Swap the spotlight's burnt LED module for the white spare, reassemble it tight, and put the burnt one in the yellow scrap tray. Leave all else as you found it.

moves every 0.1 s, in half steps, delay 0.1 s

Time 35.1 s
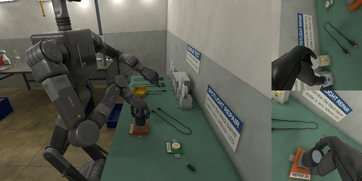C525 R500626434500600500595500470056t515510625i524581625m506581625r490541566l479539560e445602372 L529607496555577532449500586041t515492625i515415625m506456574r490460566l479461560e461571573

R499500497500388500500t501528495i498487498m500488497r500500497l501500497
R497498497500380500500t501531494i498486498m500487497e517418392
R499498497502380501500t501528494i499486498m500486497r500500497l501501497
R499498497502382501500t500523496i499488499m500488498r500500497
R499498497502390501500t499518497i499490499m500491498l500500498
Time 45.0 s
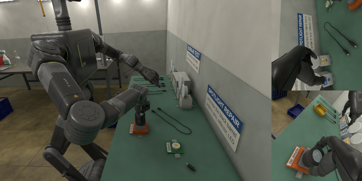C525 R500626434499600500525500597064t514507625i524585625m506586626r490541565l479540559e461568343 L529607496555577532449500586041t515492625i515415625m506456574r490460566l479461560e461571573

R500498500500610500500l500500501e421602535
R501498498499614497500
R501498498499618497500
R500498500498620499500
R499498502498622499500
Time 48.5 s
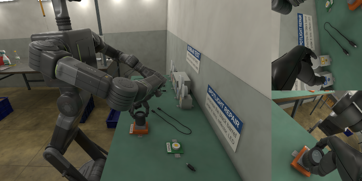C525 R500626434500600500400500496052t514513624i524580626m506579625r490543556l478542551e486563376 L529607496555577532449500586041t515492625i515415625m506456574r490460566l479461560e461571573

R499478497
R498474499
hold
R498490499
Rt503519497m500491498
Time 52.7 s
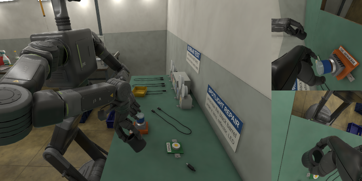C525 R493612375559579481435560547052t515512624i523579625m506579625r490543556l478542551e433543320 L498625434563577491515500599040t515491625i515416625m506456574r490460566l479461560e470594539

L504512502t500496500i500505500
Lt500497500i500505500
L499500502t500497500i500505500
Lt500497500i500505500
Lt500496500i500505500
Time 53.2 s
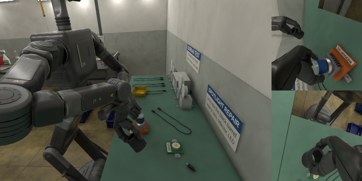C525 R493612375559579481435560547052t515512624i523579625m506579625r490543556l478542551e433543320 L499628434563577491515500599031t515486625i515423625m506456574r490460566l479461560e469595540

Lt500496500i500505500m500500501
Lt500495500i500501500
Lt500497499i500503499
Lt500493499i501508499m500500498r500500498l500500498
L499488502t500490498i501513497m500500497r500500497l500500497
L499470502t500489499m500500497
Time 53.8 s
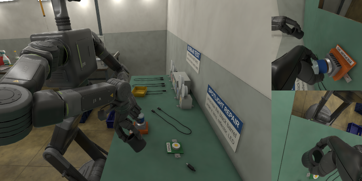C525 R493612375559579481435560547052t515512624i523579625m506579625r490543556l478542551e433543320 L499629434563577491515500599026t515483624i515427625m506456573r490460565l479461559e469595540

L498460514500498500500t501488498i501512497m500500497r500500497l501500497
L491464535500494500500t501487498i501511498m500500497r500500497
L484480561500490500500m500500497l501499498
R498498504 L477498586500488500500m500500497r500500497l500500498
L476520599500486500500
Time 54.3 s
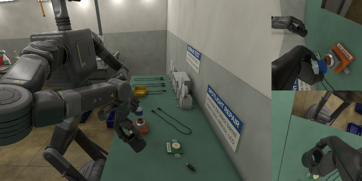C525 R493612375559579481435560547052t515512624i523579625m506579625r490543556l478542551e433543320 L497622443563577494510500600025t515482624i515428625m506456569r490460561l479460555e469593545

L477544597500484500500t501488498m500500497r500499497l500500498
L480564579500484500500
L486580553501486498500m500500497r500499498l500499498
L492580527501488498500e456512507
L497568512i502512498m500499498r499499498l500499499
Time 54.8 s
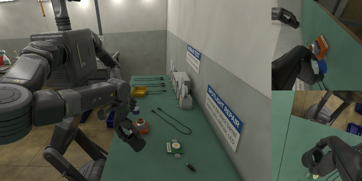C525 R492612375559579481435560547052t515512624i523579625m506579625r490543556l478542551e433543320 L493636462564577502497500600025t515482624i515428625m506456565r490459558l479460552e452590562

L499544502
L499526502
L502512501r500498499l500499499
hold
Rt500521497i500489499 Lt500494499i500506499r500499500
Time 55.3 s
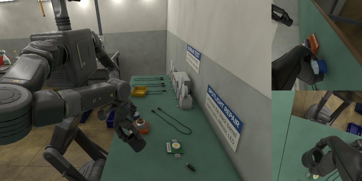C525 R493612375559579481435560547052t515512624i523579625m506579625r490543556l478542551e433543320 L492645463564577503495500600026t515482624i516428625m506455563r490458556l478459551e448592561

L502500501499498502500t500499500i500499500r500501500l500501501
Lt500501500
L502500501500500500500t500501500i500498500r500501500
Lt500502500i500498500
Rt502519497 Lt500502500i500497500
Lt500507500i500492500m500501504r500500503l501501502
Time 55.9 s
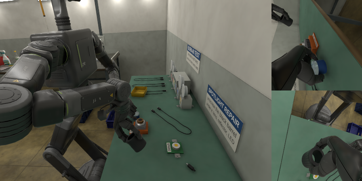C525 R493612375559579481435560547052t514512624i524579625m506579625r490543556l478542551e433543320 L493645463564577503495500600030t515485624i515425625m506455563r490458556l478459552e448592561

Lt500505500m500501507r500501503l501501505
Lt501503500m500502507r500501507
L499496502i500498500m500500506
L499480502t500499500m500500504l500500502
L500460500t500498500i500501500m500499504r500500504l500500503
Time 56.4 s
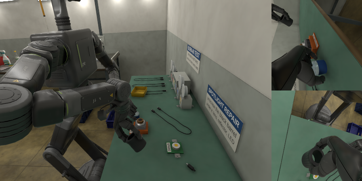C525 R493612375559579481435560547052t514512624i524579625m506579625r490543556l478542551e433543320 L492644463564577503495500600037t515490624i515418625m506457572r490459563l478460556e448592561

L503434493500504500500t500494500i500505500m500500501r500500502
L504418480500508500500t500498500i500502500m500500501r500500502
Rt502519498i498490498m500492498 L508422451500514500500t500496500i500504500
L511436422500516500500t500501500i500499500
L514456404500518500500
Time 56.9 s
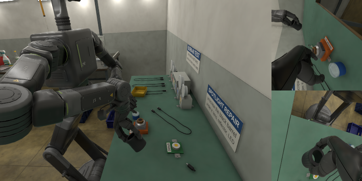C525 R493612375559579481435560547052t514512624i524579625m506579625r490543556l478542551e433543320 L493628456564577499502500600031t515486624i515421625m506457574r490460566l478461559e455590559

Rt502520498 L516472400500518500500
Rt502522497i499489499m500491498 L513486416500514500500
L509494440499510502500
L505498469
L501498492500502500500
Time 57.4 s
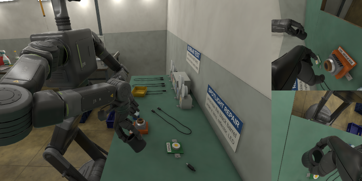C525 R493613375559579481435560547052t515512624i523579625m506579625r490543556l478542551e433543320 L496623435563577491514500599033t515487624i515420625m506457574r490459566l478461559e468595540

hold
hold
Rt502520497
L502504501
L506516501
L510530502
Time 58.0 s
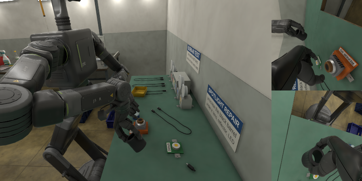C525 R493612375559579481435560547052t515512624i523579625m506579625r490543556l478542551e433543320 L496623434563577491514500599033t515487624i515420625m506457574r490459566l478461559e469595539

L512538503
L512538503t500495500i500505500
L510530502
L506518501t500495500i500505500
L502508501t500496500i500505500
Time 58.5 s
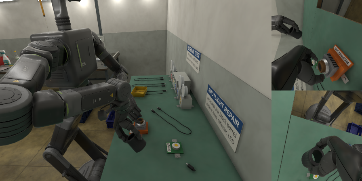C525 R493613375559579481435560547052t515512624i523579625m506579625r490543556l478542551e433543320 L499632434563577491514500599029t515484624i515423625m506457574r490459566l478461559e467596539

Lt500496500i500505500e505496502
Lt500496500i500505500
Lt500496500i500505500
Lt499500500i500501500
Lt500496499i500505499
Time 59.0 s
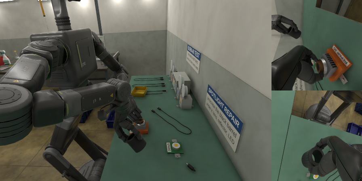C525 R493613375559579481435560547052t515512624i523579625m506579625r490543556l478542551e433543320 L499633434563577491514500599022t515480625i515428626m506457574r490459566l478461559e468596539

L499494502t501491498i501509498m500500497r500500497l501500498
L499480502t501488497i501512497
L501466507t501489498m500500497r500500497l501499497
Rt500520497 L504464526500494500500t500489498i501512497m500500497r500500497
L504470550500486500500m500500497r500500497l501500498
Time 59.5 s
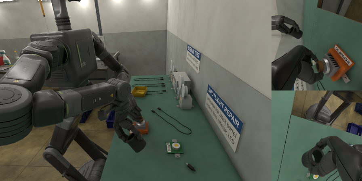C525 R493613375559579481435560547052t515512624i523579625m506579625r490543556l478542551e433543320 L499629435563577491514500599020t515478624i515430625m506457571r490460563l479460557e469595540

L505482579500480500500m500500497r500500497l500500498
L508492600500474500500t501488498m500500497r500500497l500500498
L509502609500472500500
L508506611500472500500m500500497r500499497l500499498
L511512610500472500500
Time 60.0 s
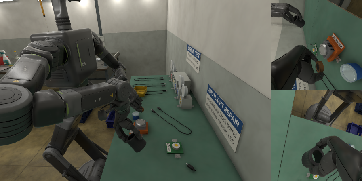C525 R493612375559579481435560547052t515512624i523579625m506579625r490543556l478542551e433543320 L501626454563577502496500600020t515478624i515430625m506457567r490460559l479460554e461591554

L511518608500470500500
L510532605501470498500m500499498r499499499l500499498
L509542598501472498500e450468548
L507558578500474500500e458488525
L506566551500476500500t500488498m500499499r500499499e466510503
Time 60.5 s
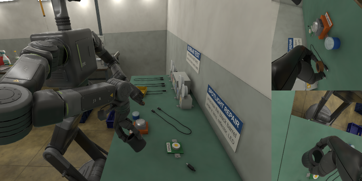C525 R493612375559579481435560547052t515512624i523579625m506579625r490543556l478542551e433543320 L504632482561577518472500596020t515478624i515430625m506456564r490458557l478458551e448582571

L502564525500484500500
L500550509
L502532501
L500516500
L500506500
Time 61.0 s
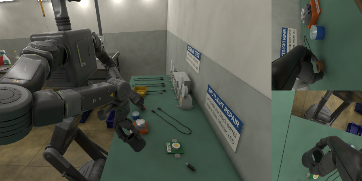C525 R493612375559579481435560547052t515512624i523579625m506579625r490543556l478542551e433543320 L505646489559577524461500592020t515478624i515430625m506455563r490457556l478458551e442585570

L500502500t500491498i501509498
Lt500497500i500503500
L502500501500498500500t501501500i500499500
Lt501501500i500499500
L502500501500500500500t501502500i501498500
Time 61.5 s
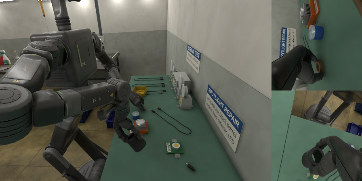C525 R493612375559579481435560547052t515512624i523579625m506579625r490543556l478542551e433543320 L505647489559577525461500592022t514479624i514429625m506455563r490457556l478458551e442586569

Lt500502500i500498500
Lt500506500i500494500m500501502r500501501l500501501
Lt500506500m500501505r500503503
Lm500500506r500502506l501502505
Lt501501500m500500506r500501504l501501503
L500490500m500500506r500500503l501501506
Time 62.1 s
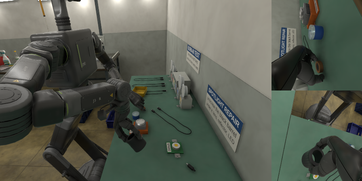C525 R493612375559579481435560547052t515512624i523579625m506579625r490543556l478542551e433543320 L505647489559577525461500592031t514485624i514423625m506456566r490460558l478459552e442586569

Rt502520498 L500472500i501499500m500501505r500500502l500501504
L505454489500502500500t500501500i501497500r500500502l500501504
L512442468501506498500m500500502r500500502l500500502
L521442442501510498500i500498500m500500501r500500502
L529452419501512498500r500500502
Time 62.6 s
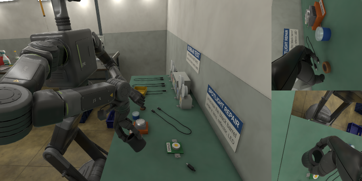C525 R492612375559579481435560547052t515512625i523579625m506579625r490543556l478542551e433543320 L506639486559577524462500593033t515486624i515420625m506456574r490460563l478461559e444585569

L536466404500512500500r500500502
L539476397501512498500
L537482396501512498500e564534415
L535488395501512498500e562526414
L537492396499512497500
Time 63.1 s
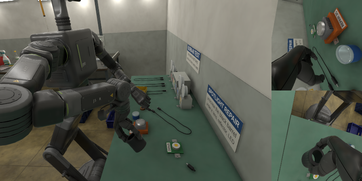C525 R493613375559579481435560547052t515512625i523579625m506579625r490543556l478542551e433543320 L514631462563576518472500596033t515486624i515420625m506456574r490460566l478461559e459594552

L537494396498512499500
L537496396498512499500
L537496396499514497500
L536498398499514497500
L536498398499512497500
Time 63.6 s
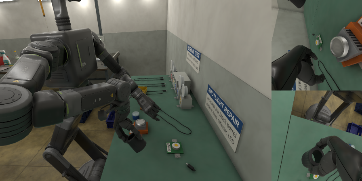C525 R493613375559579481435560547052t515512625i523579625m506579625r490543556l478542551e433543320 L524630435565575512482500598033t515486624i515420625m506456574r490460566l478461559e471598529

L536498398499512497500
L536500398501512498500
L535504402500512500500
L533508405498512499500e530468413
L528516423498510499500e532462429
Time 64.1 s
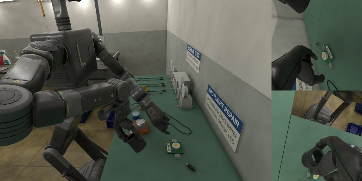C525 R493613375559579481435560547052t515512625i523579625m506579625r490543556l478542551e433543320 L532630410567574506491499600033t515486624i515420625m506456574r490460566l478461559e480594504

L518522449499508497500e526464450
L511522474e517476472
Le507490488
hold
hold
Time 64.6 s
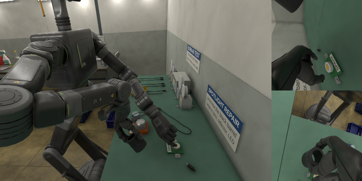C525 R493613375559579481435560547052t515512625i523579625m506579625r490543556l478542551e433543320 L538635395568573502498499600033t515486624i515420625m506456574r490460566l478461559e485587493

hold
L501510503e503494497
Rt501520497m500492498 L507522503e509486495
L511534505500502500500e511484490
L513536506t500497500i500503500e507488488
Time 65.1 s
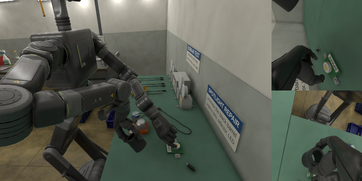C525 R493612375559579481435560547052t515512625i523579625m506579625r490543556l478542551e433543320 L538638395568573501498500600033t515486624i515420625m506456574r490460566l478461559e486586493

L511532505t500495500i500505500e501494487
L509522504e499500488
L503512503t500496500i500505500e497502492
Lt500496500i500505500e497500497
Lt500496500i500505500
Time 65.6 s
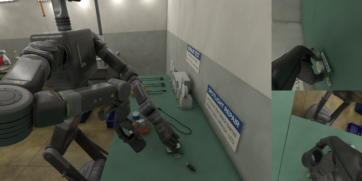C525 R493613375559579481435560547052t515512624i523579625m506579625r490543556l478542551e433543320 L541645396568573501499500600026t515482624i515425625m506456574r490460566l478461559e486585491

Lt500496500i500505500
Lt500496500i500505500
Lt500498500i500502500
Lt500494499i500506499m500500498r500500499l501500499
L499488502t501489498i501510498m500500497r500500497l501500497
L499472502i501511497m500500497
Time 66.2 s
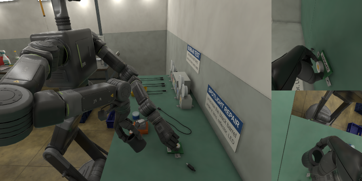C525 R493613375559579481435560547052t515512624i523579625m506579625r490543556l478542551e433543320 L541645396568573501499500600021t515478625i515429626m506456573r490460565l479461559e486585490

L492452508t501487497i502513497m500500497r500500497
L481436518500502500500m500500497r500500497l500500498
L466430533500506500500m500500497l500500498
L447436551500506500500m500500497r500500497l500500498
L430450565500506500500m500500497r500500497l500499498
